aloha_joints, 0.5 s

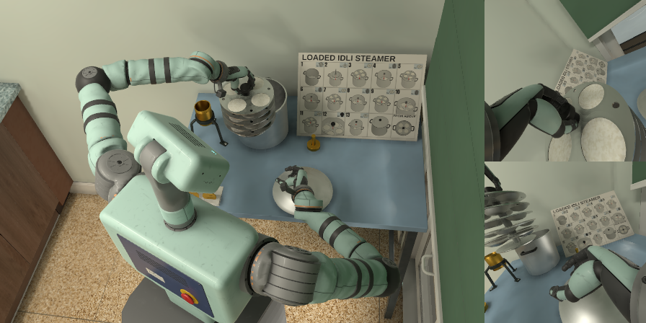R joints 37 34 -68 101 -3 -33 145, 441 43 148, 8 88 -47, 100 -9 0, 22, tips 12 16 104, 13 63 106, 5 37 63. L joints 79 76 -77 108 79 -51 57, 544 228 342, 15 -6 -99, -93 33 -17, 18, tips 13 -25 104, 18 -58 105, 4 -54 105. Torso joints 380. Base. Camera -326 -490 1412, 46 42 -78, 55 -83 -12
[1.384, 1.318, -1.336, 1.882, 1.383, -0.884, 1.002, 0.23, 0.013, -0.025, 0.104, 0.018, -0.058, 0.105, 0.004, -0.054, 0.105, 0.641, 0.593, -1.187, 1.766, -0.061, -0.584, 2.527, 0.27, 0.012, 0.016, 0.104, 0.013, 0.063, 0.106, 0.005, 0.037, 0.063, 0.380, 0.000, 0.000, 0.000]

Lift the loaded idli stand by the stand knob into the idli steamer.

[1.445, 1.126, -1.368, 1.509, 1.356, -1.000, 1.154, 0.04, 0.015, -0.046, 0.096, 0.017, -0.042, 0.100, 0.003, -0.047, 0.102, 0.637, 0.596, -1.186, 1.772, -0.063, -0.587, 2.527, 0.27, 0.013, 0.015, 0.105, 0.012, 0.064, 0.106, 0.005, 0.037, 0.063, 0.380, 0.000, 0.000, 0.000]
